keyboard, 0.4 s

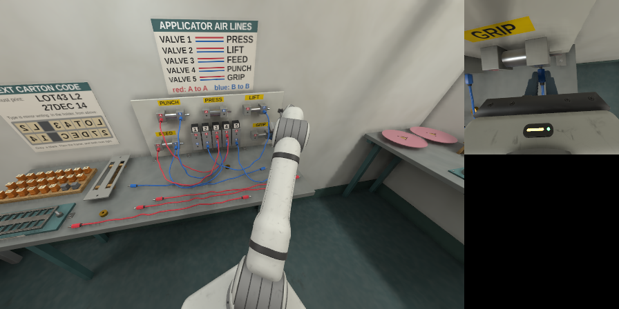R 247 498 848, -23 87 43, 97 16 20, 14. Base. Head -29 37. Camera 601, 0 60 80, 100 0 0

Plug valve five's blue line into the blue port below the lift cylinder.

> a1 w9 x13
